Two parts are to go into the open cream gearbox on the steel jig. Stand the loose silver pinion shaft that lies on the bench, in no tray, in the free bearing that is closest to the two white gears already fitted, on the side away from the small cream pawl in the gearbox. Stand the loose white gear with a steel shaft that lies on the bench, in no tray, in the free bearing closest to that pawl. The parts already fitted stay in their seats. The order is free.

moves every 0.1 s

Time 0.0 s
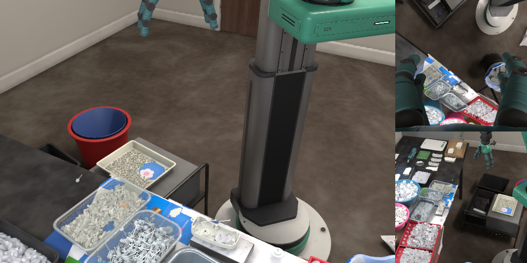C536 R488571446500600500596500529126t518426647i518574647m482574647r482426647e539461475

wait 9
R500500499t500501500i500499500m500499500r500501500
R502502492500502500500t500512500i500488500m500488500r500512500
R505506482500505499500
R509514468500513498500t500511499i500489499m500489499r500511499
R512521457500522497500t500507499i500490499m500490499r500510499
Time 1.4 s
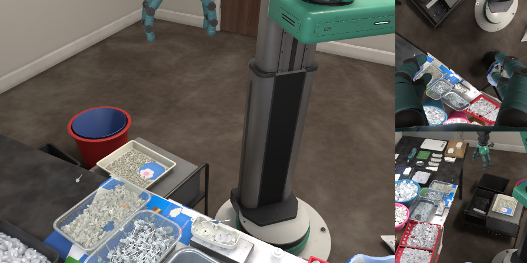C536 R490573442501600500597499525109t518437647i518563647m482563647r482437647e538463472

R514528450501531497500t500506500i500489500m500489500r500511500
R514531447501536497500t500505500i500488500m500488500r500512500
R514533447501539497500t500506500i500488499m500488499r500512499
R515534449501541497500t500507500i500488495m500488495r500512495
R515534450502542497500t500508500i500488489m500488489r500512489
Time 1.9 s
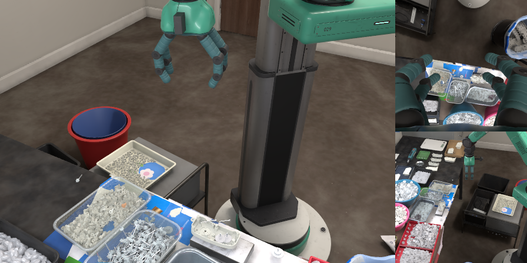C536 R497588415506600500593494465080t518448646i518544645m482544645r482456645e533474454

R516535451502543497500t500509499i500487485m500487485r500513485
R516535452502544498500t500509496i500490489m500490489r500510489
R517536454502544498500t500509492i500496494m500496494r500504494
R519535454502544498500t500510489i500498498m500498498r500502498
R520536455502544498500t500511490i500498499m500498499r500502499
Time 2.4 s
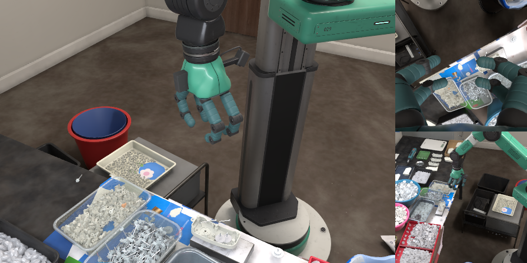C536 R505605393510600499547494412052t518463639i518530631m482530631r482470631e532490436

R521536455502544498500t500510498i500490497m500490497r500510497
R523537456502543498500t500499499i500500501m500500501r500500501
R525537456502542497500t500499497i500502501m500502501r500498501
R527536458502540497500t500500495i500505501m500505501r500495501
R526532463501533498500t500502497
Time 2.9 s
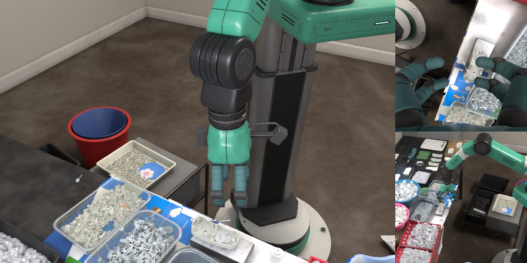C536 R517623371512599496479499402044t518469632i518529631m482529631r482471631e536507421

R524527469500525499500t500501499
R518519479500515499500
R513512488500507499500
R507505495
hold
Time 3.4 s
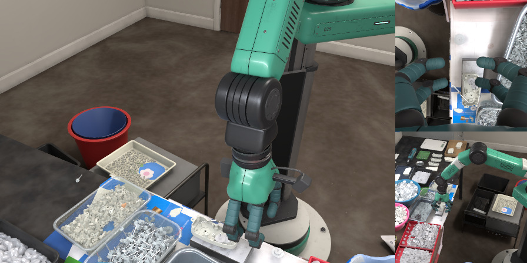C536 R525631362512599494456500410044t518470631i518530630m482530630r482470630e540516415

R500500500
hold
hold
R504502498502499503500t500512499i500489500m500489500r500511500
R508505495504497507500t500505498i500494498m500494498r500506498
R514510493508494516500t500504500i500496500m500496500r500504500
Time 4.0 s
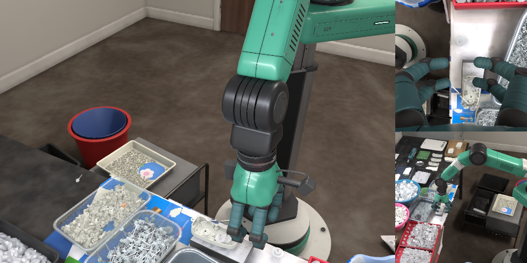C536 R526632361509600496457500410031t518477630i518524630m482524630r482476630e543517413

R516512492510492523500t500501500i500495500m500495500r500505500
R514514493509493522500t500501501i500496501m500496501r500504501
R508514495505495516500t500502500
R503514498502497508500t500504500i500497500m500497500r500503500
R501512499t500504500
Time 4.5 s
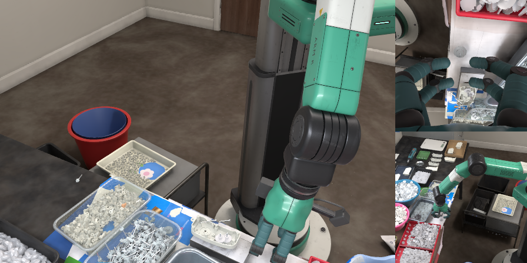C536 R531639359481598507466500406025t518478631i518520630m482520630r482480630e556524407

R500511500t500504498i500492497m500492497r500508497
R500509500t500502500i500500501m500500501r500500501
R500506500t500503499i500495498m500495498r500505498
R500504500t500500501i500503501m500503501r500497501
hold
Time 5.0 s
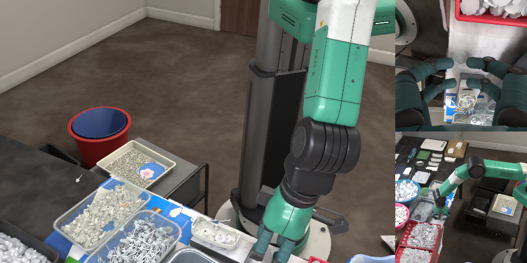C536 R531642359481598507466500406016t518483630i518515629m482515629r482485629e556527406

hold
Ri500502501m500502501r500498501
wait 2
Rt500506500i500495500m500495500r500505500
hold
Ri500495500m500495500r500505500
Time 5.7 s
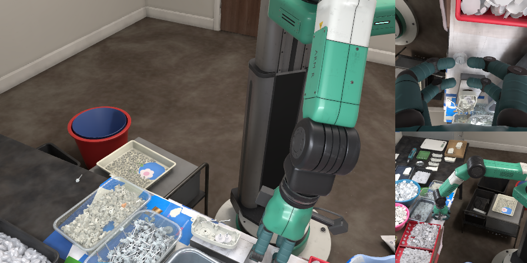C536 R531643359481598507466500406013t518486631i518515631m482515631r482485631e556527406

Rt500503500i500495500m500495500r500505500
Rt500502500i500495500m500495500r500505500
Rt500503500i500495500m500495500r500505500
Rt500501500i500498500m500495500r500505500
Rt500499500i500500499m500495500r500505500
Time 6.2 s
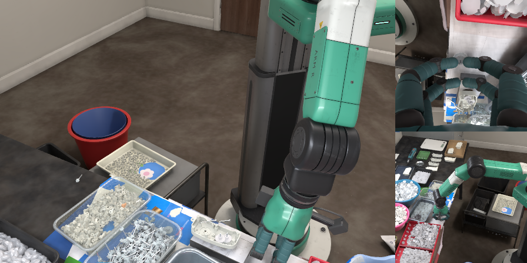C536 R531643359481598507466500406006t518489631i518511631m482508631r482492631e556527406

Rt500501499i500498499m500499500r500501500
Rt500503498i500495497m500497498r500503498
Rt500505498i500493497m500496497r500504497
hold
hold
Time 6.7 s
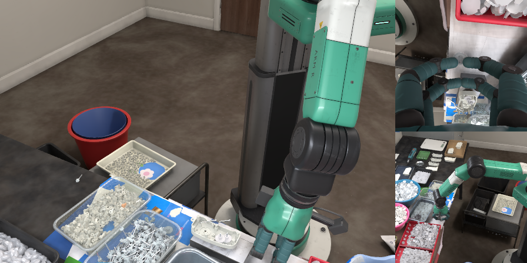C536 R531643359481598507466500406006t518489631i518510631m482506630r482494630e556527406

hold
R500492500
R500484500
R500479500
R500482500
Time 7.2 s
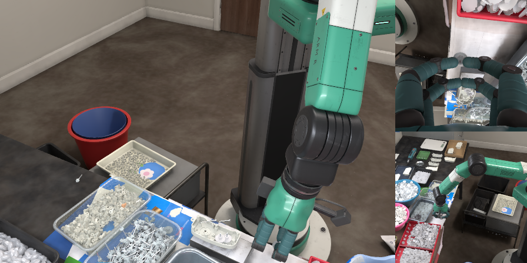C536 R531637359481598507466500406005t518489631i518510631m482506630r482494630e556523407

R500489499
hold
hold
hold
R496496502
R490492503499501500500
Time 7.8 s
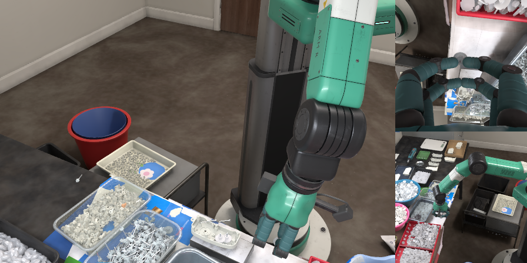C536 R530635359481598507466500406005t518489631i518510631m482506630r482494630e556521407

R478488505496500499500
R468488507494499498500
R461490509492497498500
R458493510491496498500
R458497510491495499500
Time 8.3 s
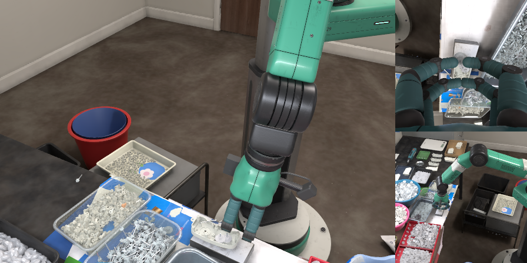C536 R516630362483599497469491405005t518489631i518510631m482506630r482494630e546514413

R459501510491494500500
R468506508493495501500
R479508505495497501500
R490509502
R496507501
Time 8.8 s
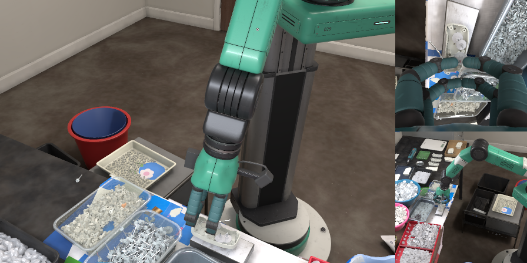C536 R502632365484598485475482405005t518489631i518510631m482506630r482494630e536514418

R499505500
R500503499
R501503500
R501502500
hold
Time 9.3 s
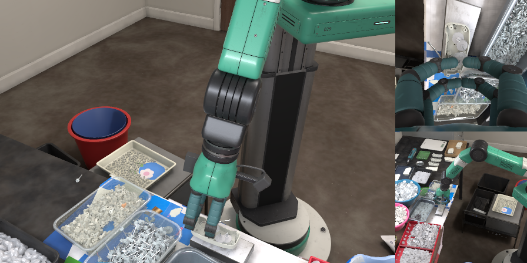C536 R502634365483598485475481405005t518489631i518510631m482506630r482494630e536515417

hold
R500501500500499500500
R500501500501498499500
hold
R499501500
R500502500
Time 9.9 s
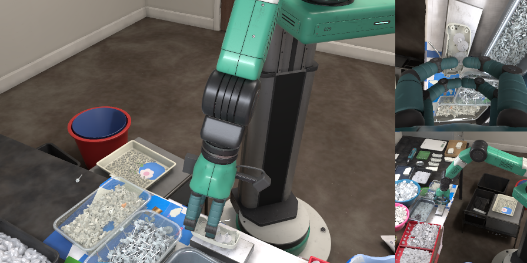C536 R502634365484598486476483404005t518489631i518510631m482506630r482494630e535516417

hold
R500501500
R500501500
hold
hold
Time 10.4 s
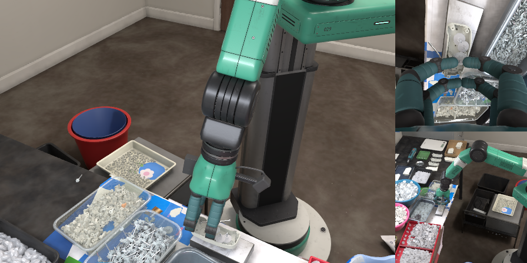C536 R502635365484598486476482404005t518489631i518510631m482506630r482494630e535516417

hold
R500501500501499500500
R500501499501498500500
R500501499502497500500
R500501500502497500500
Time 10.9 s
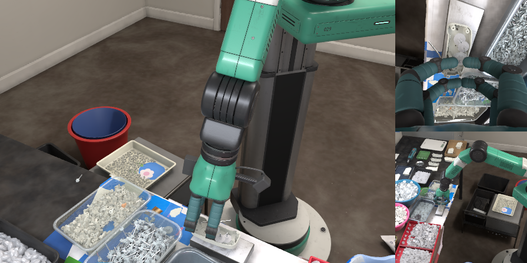C536 R502635365485598487478484404005t518489631i518510631m482506630r482494630e535517417

R500501500502497500500
R500501500502498500500
R499501500502498499500
hold
hold
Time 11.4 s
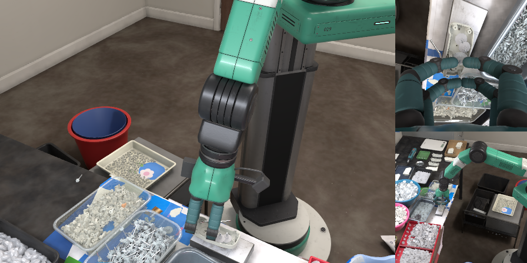C536 R502635365486598489482487403005t518489632i518510631m482506630r482494630e535518417

R501500499502500501500
R500500499504500501500
R500501498506501500500
R499501498507501499500
R500501498508500498500
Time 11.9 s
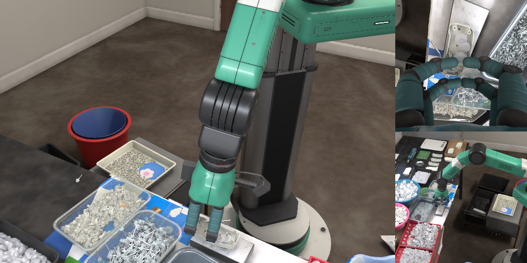C536 R502635365486599496481494402005t518489632i518510631m482506630r482494630e536521415

R499500498508500498500
R500501499
hold
hold
hold
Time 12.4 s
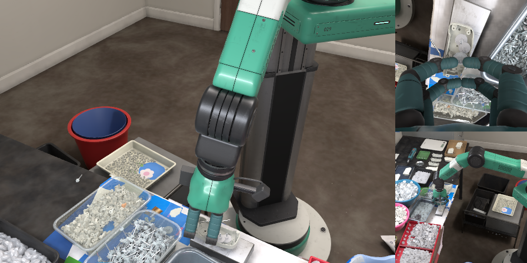C536 R502636364488599503481501402005t518489632i518510631m482506630r482494630e536525414

hold
R499501499503500499500
R499502499505500499500
R500503499
hold
R500501500
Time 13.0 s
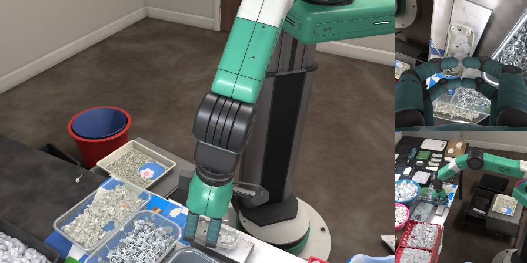C536 R502636364489599508481505402005t518489632i518510631m482506630r482494630e536528413

R500501500
hold
hold
hold
Rt500502498i500496498m500498499r500502499
Rt500501500i500499500m500499500r500501500
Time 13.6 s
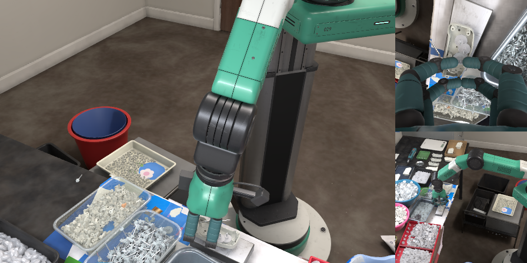C536 R502637364489599507481505402005t518489632i518510631m482506630r482494630e536529413

Rt500498500i500502500m500502500r500498500
Rt500495500i500505500m500504500r500496500
Rt500494500i500506500m500507500r500493500
Rt500496499i500504499m500507500r500493500
Rt500500499
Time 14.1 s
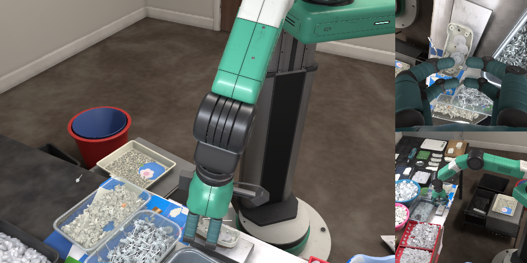C536 R502637364489599507481505402016t518483631i518515631m482512630r482488630e536529413

hold
R500499500
R500496500
R500491500
R500486500
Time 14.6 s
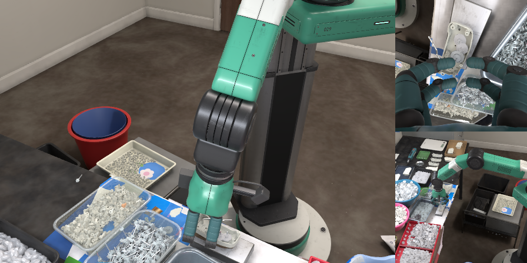C536 R502635364489599507481505402015t518485630i518515630m482515630r482485630e536527413

R500484500
R500485500
R500489500
hold
R500498500
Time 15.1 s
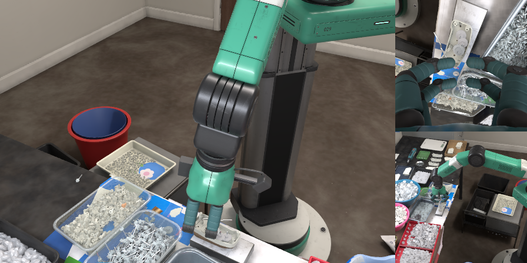C536 R502629364489599507481505402015t518485630i518515630m482515630r482485630e537523414

hold
hold
R502500504500499497500
R504501508498498493500
R506502513492496486500
R507503515485495480500
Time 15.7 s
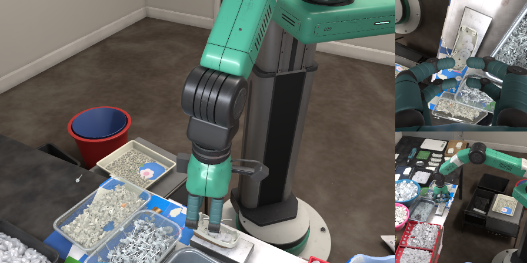C536 R504630367501600501485501401015t518485630i518515630m482515630r482485630e534520416

R507505515480496480500
R505507514477497484500
R504509512479498489500
R502511509484499494500
R501511505490500498500
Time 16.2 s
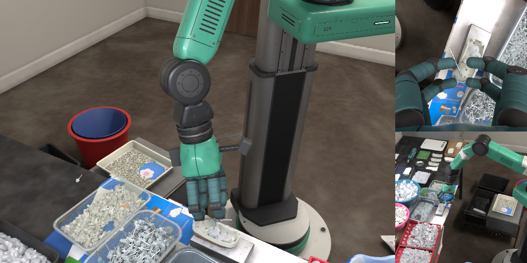C536 R507634372521594472487474404015t518485630i518515630m482515630r482485630e523515426

R501509503
R500506501
R500504501
R500503500
R500502500
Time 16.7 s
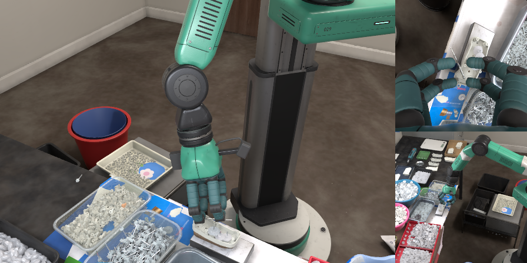C536 R507636372521593469487472405015t518485630i518515630m482515630r482485630e522516426

R500501499
R499500497
R498500497
R498500497
R498500497
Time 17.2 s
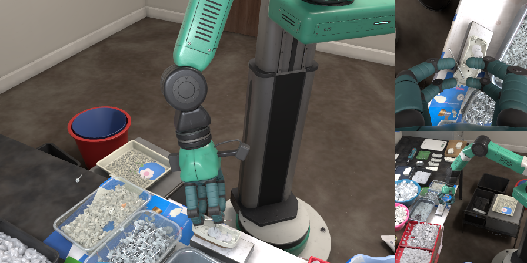C536 R506636371521593469487472405015t518485630i518515630m482515630r482485630e521517426

R498500497
R499500497
R499500498
R499500498
hold
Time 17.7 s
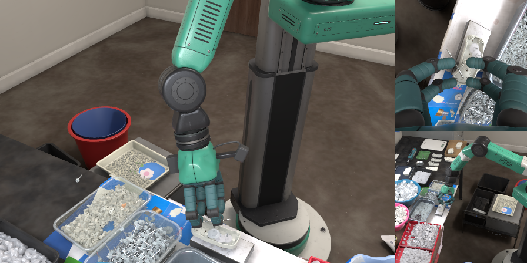C536 R506636370521593469487472405015t518485630i518515630m482515630r482485630e521518426

hold
hold
R498491503500499500500
R494483507499496501500
R480475517498488504500
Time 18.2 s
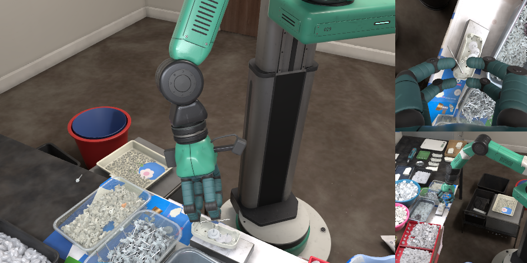C536 R504632372521593469490471405015t518485630i518515630m482515630r482485630e521516427

R466475528498479507500
R452479535498473509500
R448487537499470509500
R444494538500468510500
R443499538501467511500
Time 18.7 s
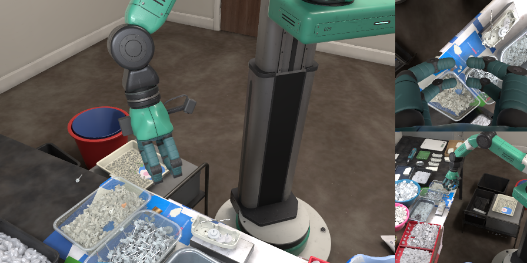C536 R484625387520595475533470411015t518485630i518515630m482515630r482485630e511512438

R443503537502467511500
R444505535503468510500
R444509534504468510500
R444511534505468511500
R444515533506469511500
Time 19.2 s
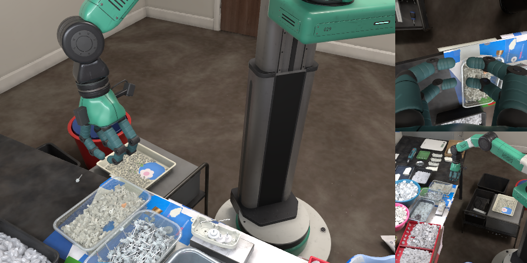C536 R453628406512599491582485445015t518485630i518515630m482515630r482485630e500525446

R446518531506470511500
R453523526506475509500
R464525520506480508500
R477523512504488505500
R488518506502494503500
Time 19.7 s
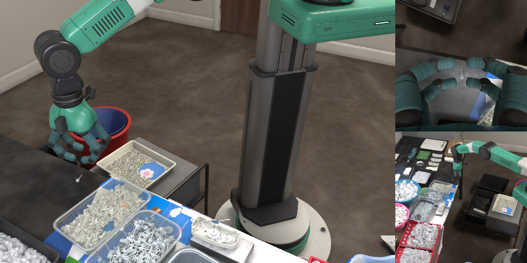C536 R435639416502600502597499476015t518485630i518515630m482515630r482485630e495546450

R495511502
hold
R500501499500500501500
hold
hold
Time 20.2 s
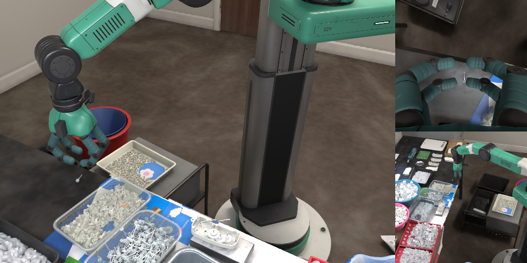C536 R434641417500600502597500476015t518485630i518515630m482515630r482485630e495549450

hold
R501505498500499500500
R503509497500498500500
R503514496500497500500
R502514496500497500500
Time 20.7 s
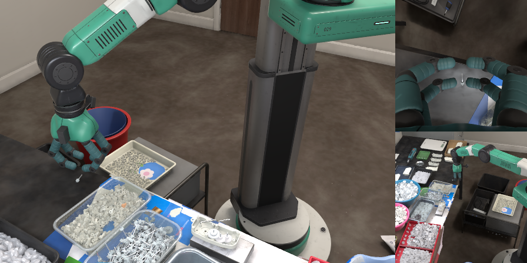C536 R435644415500600502598500479015t518485630i518515630m482515630r482485630e495552450

R501512498
R500508499
R500504500
R500504500
R500502500
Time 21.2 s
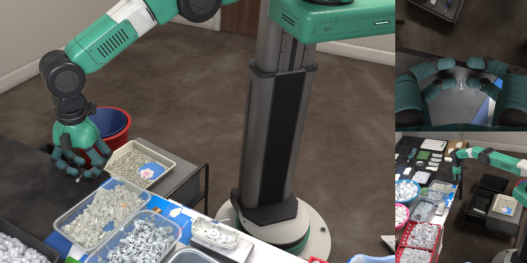C536 R435648415500600502598500480015t518485630i518515630m482515630r482485630e496557449

hold
R500500500
hold
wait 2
Rt500506500i500496500m500496500r500504500
hold
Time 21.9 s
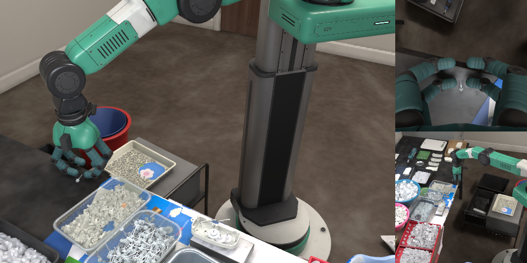C536 R435648415500600502598500480015t518485631i518515630m482515630r482485630e496557449

Rt500506500i500496500m500496500r500504500
Rt500504500i500495500m500495500r500505500
Rt500503500
Rt500503500i500495500m500496500r500505500
Rt500504500i500495500m500495500r500505500
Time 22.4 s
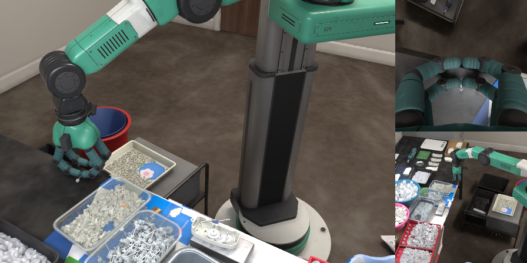C536 R435648415500600502598500480000t518493631i518508630m482508630r482492630e496557449

Rt500499500i500499500m500499500r500501500
Rt500503498i500494497m500494497r500505497
Rt500502498i500496498m500496498r500504498
Rt500505497i500494496m500493496r500507496
Rt500502499i500497499m500497499r500504499
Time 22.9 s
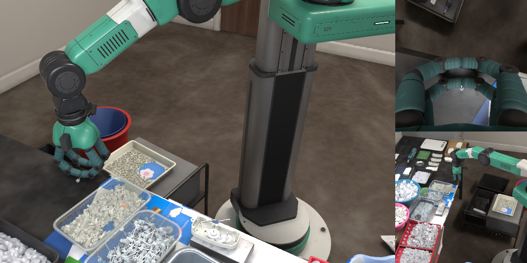C536 R435648415500600502598500480000t518494630i518506630m482507630r482493630e496557449

R500497500
R500492500
R500488500i500498498m500496498r500503498
R500487500
R500491500t500501499
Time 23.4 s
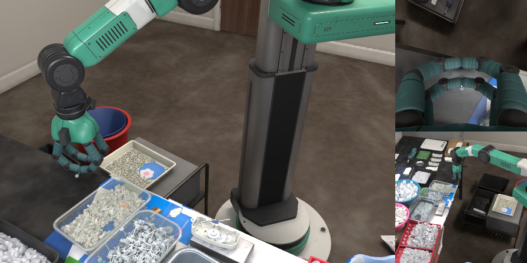C536 R435643415500600502598500480000t518494631i518507630m482507631r482494631e495553449

R500495500
hold
hold
R502491499499501499500
R505482498498504496500
